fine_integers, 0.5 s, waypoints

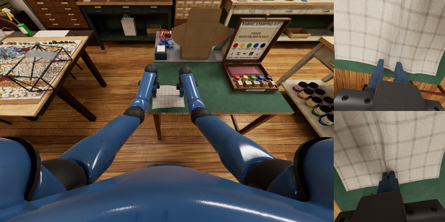R 675 -115 814, 0 0 -100, 100 2 0, 3. L 673 98 826, -1 0 -100, -100 -2 1, 26. Base. Head 0 58. Camera 98 0 1498, 53 0 -85, 0 -100 0
67533,-11479,81364,22015,22388,7,253,67267,9788,82644,22362,-21950,-60,2588,0,0,0,14,10122

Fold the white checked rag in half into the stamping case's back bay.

67555,-11481,81124,22025,22400,7,59,67298,9805,83281,22361,-21944,-49,4988,19,-22,0,41,10116
